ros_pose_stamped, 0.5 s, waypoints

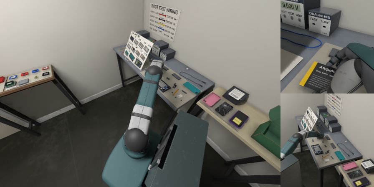R 297 -782 869, 52 -21 -83, -38 -93 0, 41, tips 15 9 125, 15 85 126, 7 44 69. Base. Head -59 50. Camera -21 106 1540, 33 -55 -77, -86 -51 0
pose: {position: {x: 0.2971, y: -0.7816, z: 0.8691}, orientation: {x: 0.939, y: -0.183, z: 0.285, w: 0.055}}
gripper: {position: 0.0405}
thumb: {thumb_x: 0.0149, thumb_y: 0.0089, thumb_z: 0.1246}
index: {index_x: 0.0153, index_y: 0.0853, index_z: 0.1256}
middle: {middle_x: 0.0066, middle_y: 0.0435, middle_z: 0.0689}
base: {forward: 0.0000, left: 0.0000, turn_left: 0.000}
head: {pan: -1.035, tilt: 0.874}

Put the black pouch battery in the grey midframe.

pose: {position: {x: 0.2902, y: -0.7724, z: 0.8964}, orientation: {x: 0.942, y: -0.180, z: 0.279, w: 0.053}}
gripper: {position: 0.0259}
thumb: {thumb_x: 0.0152, thumb_y: 0.0181, thumb_z: 0.1244}
index: {index_x: 0.0153, index_y: 0.0769, index_z: 0.1255}
middle: {middle_x: 0.0066, middle_y: 0.0435, middle_z: 0.0641}
head: {pan: -1.033, tilt: 0.875}
